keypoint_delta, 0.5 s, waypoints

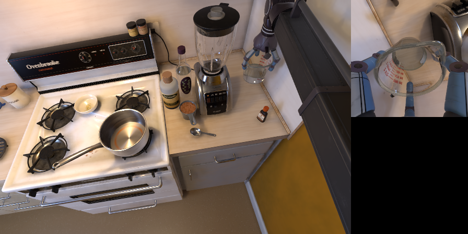R 307 564 657, 0 100 8, -75 -5 66, 104, tips 0 -61 147, 53 32 147, -49 29 147. Camera 1685, -9 82 57, 99 11 0

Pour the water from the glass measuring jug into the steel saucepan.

R499473500489499508512501488t500536495i453468486m545473485
